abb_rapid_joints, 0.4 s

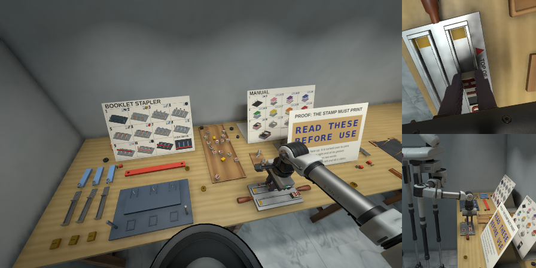R joints 99 94 -98 121 -91 81 -83, 562 -263 842, 0 0 -100, 97 26 0, 19. Torso joints 624. Base. Camera 252 7 1421, 72 6 -69, 8 -100 0
MoveAbsJ [98.9,93.7,-98.4,120.5,-91.0,81.0,-83.4], vmax, fine, tool0;
g_MoveTo 18.8;
Set_torso [624.4];
Set_base [0.0,0.0,0.0];

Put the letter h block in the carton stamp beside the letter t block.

MoveAbsJ [98.8,93.3,-99.0,120.1,-91.7,80.5,-83.7], vmax, fine, tool0;
g_MoveTo 0.0;
Set_base [-0.1,0.0,0.0];
